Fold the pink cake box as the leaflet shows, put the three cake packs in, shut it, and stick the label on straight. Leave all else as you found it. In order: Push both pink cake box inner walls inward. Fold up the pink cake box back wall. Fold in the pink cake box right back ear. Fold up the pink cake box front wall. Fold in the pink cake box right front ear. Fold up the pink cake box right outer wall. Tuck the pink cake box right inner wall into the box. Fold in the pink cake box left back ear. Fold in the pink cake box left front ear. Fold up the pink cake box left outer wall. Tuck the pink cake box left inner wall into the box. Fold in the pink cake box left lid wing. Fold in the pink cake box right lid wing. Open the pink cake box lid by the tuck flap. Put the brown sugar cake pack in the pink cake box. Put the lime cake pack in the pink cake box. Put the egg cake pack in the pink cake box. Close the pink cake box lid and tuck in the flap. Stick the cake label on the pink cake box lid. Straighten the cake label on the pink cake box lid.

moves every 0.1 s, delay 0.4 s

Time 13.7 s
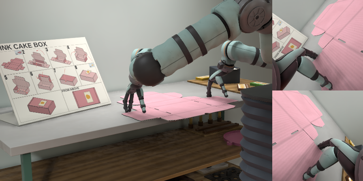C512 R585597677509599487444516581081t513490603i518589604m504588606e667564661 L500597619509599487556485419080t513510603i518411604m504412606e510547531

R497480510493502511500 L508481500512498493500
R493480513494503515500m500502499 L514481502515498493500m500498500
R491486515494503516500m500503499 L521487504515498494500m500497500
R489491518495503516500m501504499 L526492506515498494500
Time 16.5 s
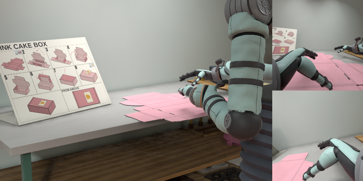C512 R557588710415540467459487590081t513489603i518589604m504590605e660566658 L555590632533553578574537444080t513511603i518411604m503411606e569580512

L504507499501500502500
L506515499502500503500
L505515500502500503500
L503513500502500503500
L501513499
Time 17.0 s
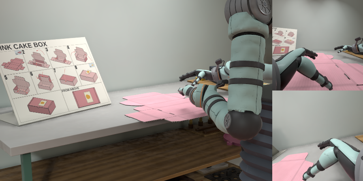C512 R557588710415540467459487590081t513489603i518589604m504590605e660566658 L555590631533553578574537444080t513511603i518411604m503411606e569580511

R499499498 L500512499501500501500
R490500492497499501500 L501507499
R479502485493498503500
R475503482491498504500 L500500500t498501500
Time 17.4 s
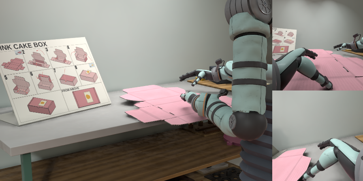C512 R557588710415541467459487590081t513489603i518589604m504590605e660566658 L556596632530552580572542445080t513510603i518411604m503411606e572580512

R476502483492499503500 Lt497501500
R485499490495499500500 L500500501498499494500
R496496497497498498500 L501499501496498487500t496500500
R501494500498498497500 L501499501496498484500t496500500
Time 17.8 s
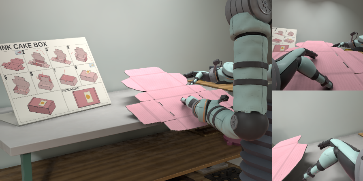C512 R552589707414537463457490590081t513489603i518589604m504590605e656566657 L557600631530552580572544446080t515510603i518411604m504409605e573580512

R500494499499499497500 L501499502496498484500
R500494499499499497500 L501499502495498484500m497503500
R500494500498499497500t502500500 L500499502494498483500t501500500m497504501
R500494500498499497500 L499500502494498483500t502500500m496505501
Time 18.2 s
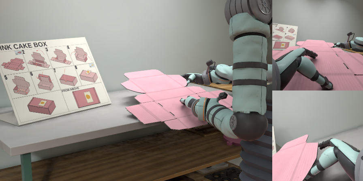C512 R545589702415532458455498589081t512489603i518589604m504590605e650564656 L557599632533551579576535445080t513511603i518411604m505409605e573580512

R500494500498498497500t504500500 L499501502494498483500m493506502
R500494500498498497500t504499500e502492509 L499502502494498483500m492506502
R500495500498499497500t505498500e502492509 L500503502494498483500m490507502
R500496500t506498500 L500503501495499488500
